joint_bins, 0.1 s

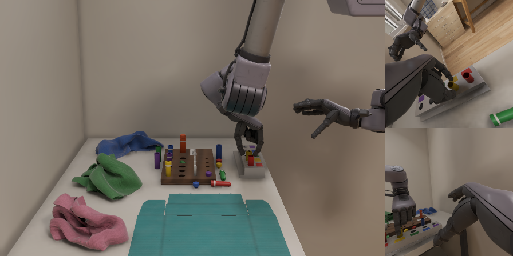R joints 16 -7 59 91 -66 -66, 489 61 132, -6 89 -44, 70 35 62, 96, tips 15 -12 123, 26 105 124, 5 106 125, -16 106 122, -40 102 103. L joints 2 13 93 50 -91 -84, 388 249 61, 0 0 -100, -6 100 0, 12, tips 14 -27 124, 22 -64 126, 5 -45 64, -12 -42 57, -27 -39 52. Torso joints 708. Base. Camera -1129 424 533, 97 0 -25, 0 -100 0

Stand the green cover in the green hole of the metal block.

128 128 128 128 128 128 255 128 128 128 128 128 128 128 128 128 128 128 128 128 128 128 128 128 128 128 128 128 42 128 128 128 128 128 128 128 128 129 128 128 129 128 128 129 128 128 128 128
